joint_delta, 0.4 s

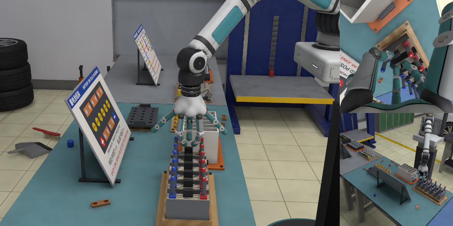R joints -30 56 77 0 47 -55, 612 324 147, 0 0 -100, 8 100 0, 30, tips 0 -23 147, 112 -37 129, 14 19 147, -14 19 147, -112 -37 129. Torso joints 815. Base. Camera 730 1550 684, -4 -94 -34, -100 4 1

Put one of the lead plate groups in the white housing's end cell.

R501506499500495499496t500503500i500500500m499498500r502498500l500500500
